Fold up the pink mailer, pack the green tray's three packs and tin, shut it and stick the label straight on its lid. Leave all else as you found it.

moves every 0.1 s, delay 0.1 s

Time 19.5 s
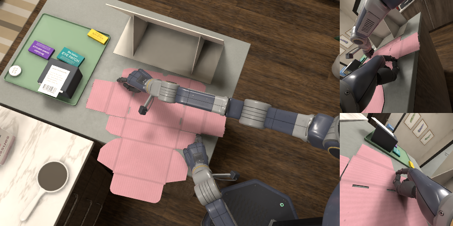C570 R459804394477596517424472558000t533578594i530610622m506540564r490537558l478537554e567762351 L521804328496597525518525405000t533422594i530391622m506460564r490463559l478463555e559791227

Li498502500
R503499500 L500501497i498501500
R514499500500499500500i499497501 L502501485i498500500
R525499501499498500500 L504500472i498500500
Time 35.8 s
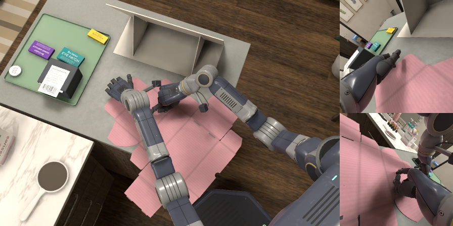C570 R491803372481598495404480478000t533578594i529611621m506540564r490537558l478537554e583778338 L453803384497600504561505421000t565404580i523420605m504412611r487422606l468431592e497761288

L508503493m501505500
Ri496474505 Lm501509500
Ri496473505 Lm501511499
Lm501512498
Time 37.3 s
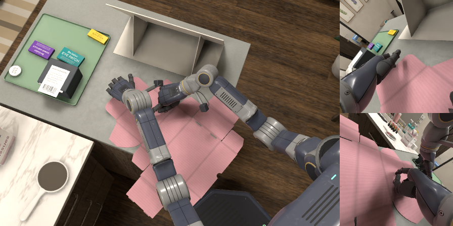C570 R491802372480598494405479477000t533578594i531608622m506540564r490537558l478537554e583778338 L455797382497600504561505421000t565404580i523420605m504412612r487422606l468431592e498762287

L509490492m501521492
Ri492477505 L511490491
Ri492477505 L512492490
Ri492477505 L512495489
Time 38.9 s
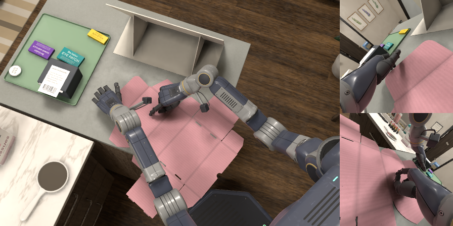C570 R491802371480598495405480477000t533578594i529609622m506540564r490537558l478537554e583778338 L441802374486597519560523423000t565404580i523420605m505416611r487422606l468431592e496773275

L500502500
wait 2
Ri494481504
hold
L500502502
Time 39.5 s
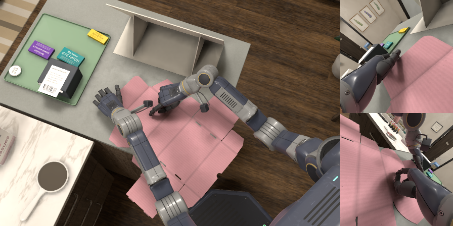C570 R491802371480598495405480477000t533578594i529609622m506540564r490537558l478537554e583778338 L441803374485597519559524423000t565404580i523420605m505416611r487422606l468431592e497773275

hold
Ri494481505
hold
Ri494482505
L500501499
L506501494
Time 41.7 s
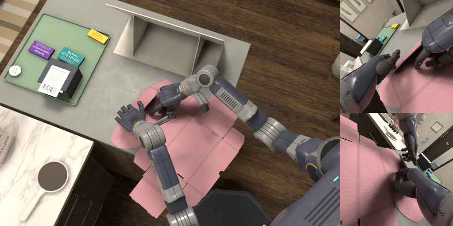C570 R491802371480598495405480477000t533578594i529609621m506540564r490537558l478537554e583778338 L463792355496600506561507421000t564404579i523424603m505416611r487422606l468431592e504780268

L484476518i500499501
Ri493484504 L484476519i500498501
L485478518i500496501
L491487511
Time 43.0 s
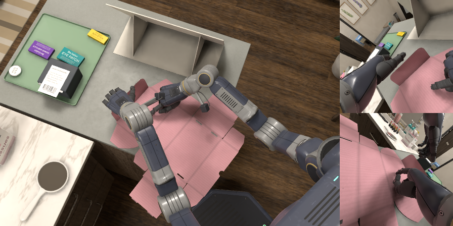C570 R491802371480598495405480476000t533578594i529610621m506540564r490537558l478537554e583778338 L456780364496600506561507421006t574441605i520406622m505435603r488435601l470437589e498770279

Lt447569519i496490502m501521473r502525466l508523473
Li498496499m501508486l508513477
Lt486516497m501502494l505504488
Lt491506498m500501497r501501497l502501495
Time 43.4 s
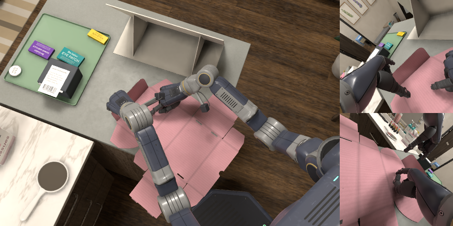C570 R491802371480598495405480476000t533578594i529610621m506540564r490537558l478537554e583778338 L456780364496600506561507421068t522509624i516396624m506455577r490460568l478461561e498770279

R501513501 L498500503500499500500t493493500i499504501
R501505499 L498499512500495500500t495490501i499512501m500501498r500500499
R501496498 L499498520500491500500t498486500
R502489498i495485504 L500498522500490500500t500489495i500508499
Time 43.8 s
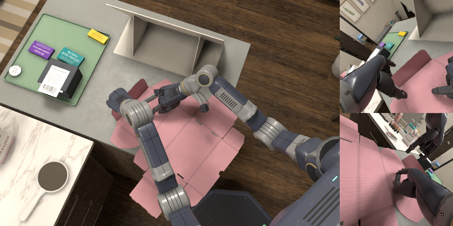C570 R491801371483598495404482477000t533578594i524604623m506540564r490537558l478537554e583777339 L455779369496600505567507426054t515501624i515408626m506456574r490460566l479461560e498767282

R510487498i497490502 L501497521500490501500t500488489i500507491
R529490501501497498500i498496500 L502498518501491501500t501488483i501510485
R547496505501493499500i504506499 L502502513501493500500t501490486i501511483
R554500507501492499500i506510498 L502508506t501488492i501509489
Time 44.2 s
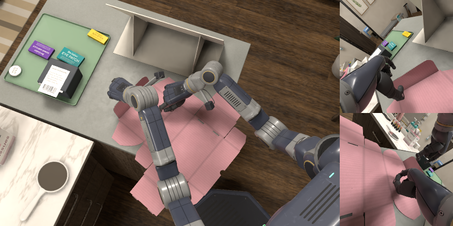C570 R503798372486599496405486473000t533578594i522596625m506540564r490537558l478537554e587779338 L455780377495600505576507436032t516485609i516420612m506456574r490460566l479461560e499761288

R554501508500492499500i506511497 L501512501t500489497i501510495
R554501508499492499500i504509497 L500515499t500496499i500501500
R554501508499492499500i502506498 L499514499t500494498i500504498m500500498r500500498l500500499
R554500507500491500500 L500514498t500501500i500504500m500501500r500499500l501500500
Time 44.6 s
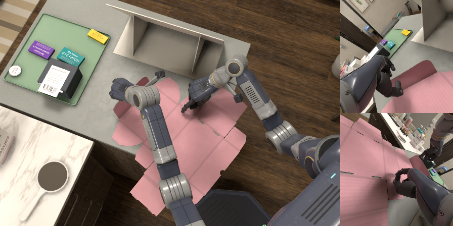C570 R526798376487599495409486462000t533578594i528608622m506540564r490537558l478537554e596782335 L455785378495600505576507436020t517477606i516427608m506456574r490460566l479461560e499762287

R554500507500491500500 L500514498m500500501r500500501
R554501507500492500500 L500514499t500499501m500500501r500500501
R547501507500493499500 L500512499t501494498i501506498m500500499r500500499l500500499
R527500503499495499500 Lt501486495i502512494m500500497r500500497l500500497
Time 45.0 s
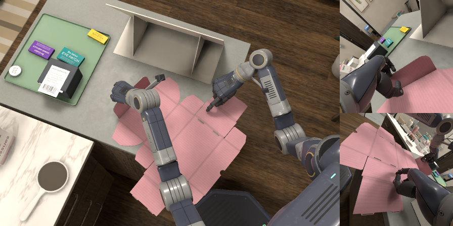C570 R548799379487599494414486452000t533578594i529609622m506540564r490537558l478537554e603782335 L455790378495600505576508436015t517475606i517432607m506456573r490460566l479461560e500764286

Lt502484494i503515493m500500497r500500497
Lt500503502i499496502m500500502r500500501l500500501
Ll500500502
Lt499512504i497488505m500500504
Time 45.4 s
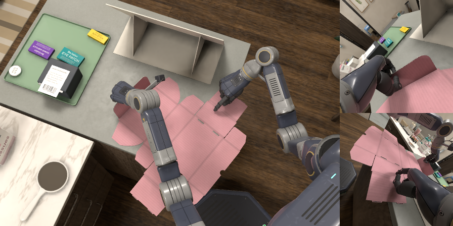C570 R550799379488599493415486450000t533578594i529609622m506540564r490537558l478537554e603782335 L455791378495600505576508436008t517469605i518436606m506456571r490460565l479461559e500764286

R500499499 Lt499505501i499496501m500500504
R500498499 Lt500502500m500500504
hold
Lm500501503
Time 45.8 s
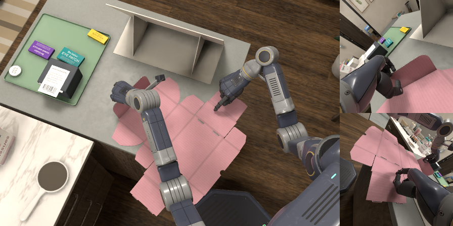C570 R551799379488599493415486450000t533578594i529609622m506540564r490537558l478537554e603782335 L455791378494600505576508436016t517474606i517432607m506456575r490460566l479461559e500764286

hold
R500499498
R500499498 Lm500501500
R500501498 Lt500495500m500500499
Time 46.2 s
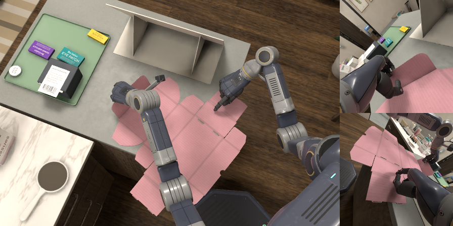C570 R550799379488599493415486450000t533578594i529609622m506540564r490537558l478537554e603782335 L455791378495600505576507436015t517474606i517432607m506457576r490460566l479461559e500764286

R500508499 Li500499500m500500498
R500515499
R500518498
R500518498i500499500 Lt500499500
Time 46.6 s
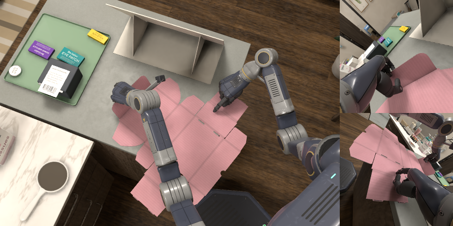C570 R551802379487599492415484450000t533578594i529614620m506540564r490537558l478537554e603782334 L455792378495600505576507436011t517470606i517431607m506456574r490460566l479461559e500764286

R498516497 Lt500499500
R497513497i500495502 Lt500502500i500502500
R497512497i500493503 Lt501498498i501506498m500500498r500500498l500500498
Ri499491504 Lt501493496i502510496m500500497r500500497
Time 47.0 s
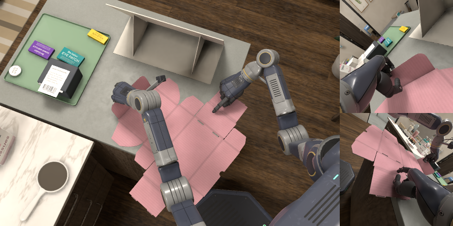C570 R551804379484598490415481450000t533578594i530620616m506540564r490537558l478537554e604782334 L455792378495600505576507436010t517470606i517432607m506457574r490460566l479461559e500764286

Ri499489505 Lt501490495i502512495m500500497l501500497
Ri498488506 Lt501492497m500500497r500500497l501499497
Ri498487506 L500501499t500494499i501508497m500500497r500500497
Ri498486507 Lt500496500i501507498m500500497l501500498
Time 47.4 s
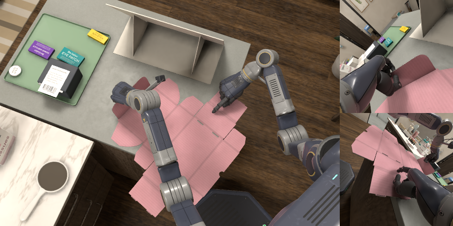C570 R551804379483598490415481450000t533578594i530619617m506540564r490537558l478537554e603783334 L455791378495600505577507436000t519460602i519441604m506457568r490460562l479460555e500764286

Ri498485507 Lt500496499i501506498m500500497r500500497l500500498
Ri498484507 Lt500496499i501507498m500500497l500500498
Ri498483507 L501498498500500501500t500495499i501508497r500499497l500500498
Ri498482507 L507482493502500503500t501495499i502509497m500499498l500499498
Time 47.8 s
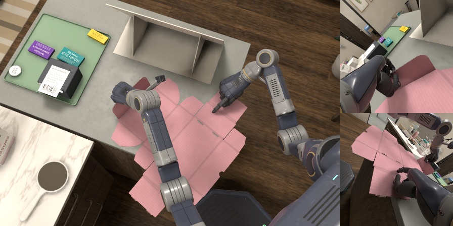C570 R551804379483598490416480450000t533578594i530618618m506540564r490537558l478537554e603782334 L455791377494600505577507436000t518459602i519442605m506457565r490460559l479460553e500764286

Ri497481507 L514465488504500505500t501493497i502509496r500499498
Ri497480508 L518456484505500506500t501491496i502509496m500499499r500499498
Ri497479508 L520457482505500506500m500499499l500499499
Ri497478508 L522459481506500507500t500490495r499499499
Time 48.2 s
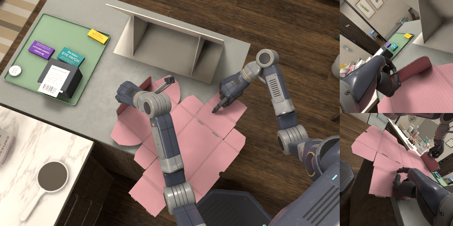C570 R550804379483598490416480450000t533578594i530617618m506540564r490537558l478537554e603782334 L462774371486598512576518437000t519458604i520444606m506456563r490459556l478459552e503769283

Ri497476508 L524462480507500508500i500509496r499498499
Ri497475508 L527466478507500509500t500490494
Ri497474508 L529469476508500510500
Ri496473508 L531473474508500511500
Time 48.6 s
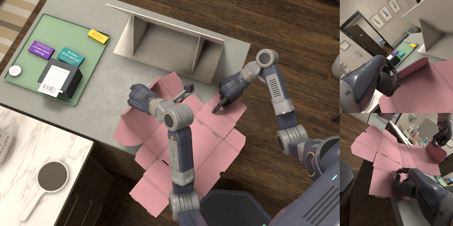C570 R550803379483598489416480450000t533578594i530616619m506540564r490537558l478537554e603782334 L473759362472593524572536440000t518458605i519443607m506455563r490457556l478458551e507774277

Ri496472508 L533476473508500511500
Ri496472508 L536481472509500511500
Ri496471508 L537486471509500511500
Ri496471507 L538491470508500510500t502488492
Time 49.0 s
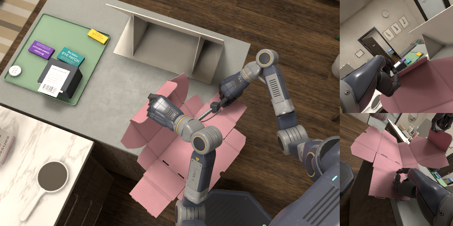C570 R550803379483598489416480450000t533578594i529614620m506540564r490537558l478537554e603782334 L488749350457583536563556447000t518459606i519443607m506455563r490457556l478458551e512781268

Ri496471507 L538495471508500511500
Ri496470507 L538500471509500512500
Ri496469507 L539505471509500512500
L539509471509500512500
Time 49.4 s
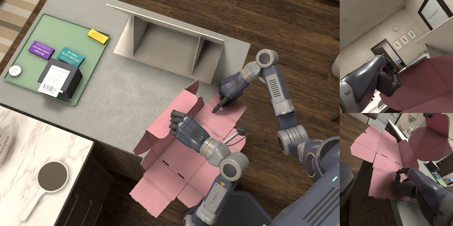C570 R550803379483598489416480450000t533578594i529613620m506540564r490537558l478537554e603782334 L503747337444568548552574457000t518460607i518442607m506455563r490457556l478458551e516788254

Ri497469506 L538513472509500512500
Ri497468506 L537518473509500511500
Ri497467506 L533520477508500509500
Ri496466506 L520513488504500506500
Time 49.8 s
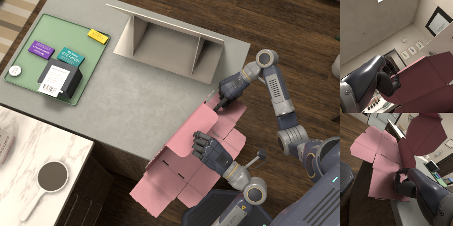C570 R550803378482598489416480450000t533578594i529612621m506540564r490537558l478537554e603782334 L518752324434550556539587469000t518461607i519442606m506455563r490457556l478458551e517791237

L508506499t503486489i502510496
hold
hold
Ri497466505
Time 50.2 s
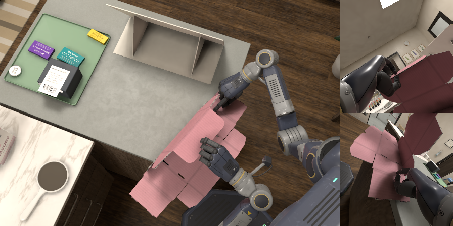C570 R550803378482598489416479450000t533578594i528612621m506540564r490537558l478537554e603782334 L520753323433547557537588470000t518461607i519442606m506455563r490457556l478458551e517791236

Lt504487491i500504500m500500501
Lt519477492i498486512m500504514r500502503l500501501
Lt533466488i498449512m498486549r500503532l502504514
Lt538455480i506424496m497436561r496471561l497492542
L500502503t524458475i509433481m498391527r491414551l486451550
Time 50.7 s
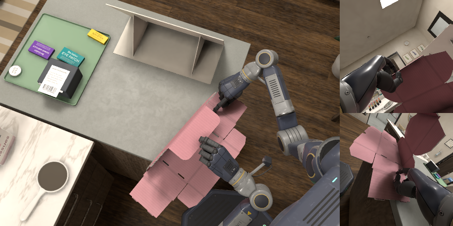C570 R550803378482598489416479450000t533578594i529611620m506540564r490537558l478537554e603782334 L520754323433548557537588469000t543438602i516411621m505456594r490463572l479462558e517791236

Ri496467506 Lt507465475i508467483m500408497r493395511l478417521
Li504490491m501453480l483430498
Lt497491492i502500500m501492493r500469480l493470489
Lt499502503i502506506m500519511r501502502l500495496
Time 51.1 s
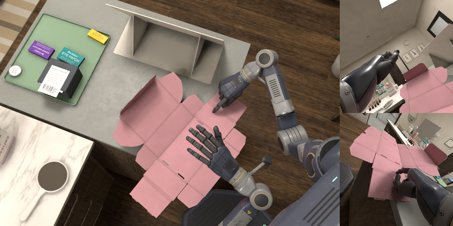C570 R550803378482598489416479450000t533578594i529612620m506540564r490537558l478537554e603782334 L520754323433548556537588469025t559398575i526361602m504354609r483359601l459385593e517791236

Lt495512513i503514512m500575513r503548522l503522511
Lt485518518i502523517m501603475r506595502l513562503
Lt477520515i502520512m501581442r507595455l517576472
Lt481514508i501514507r505558442l513554453
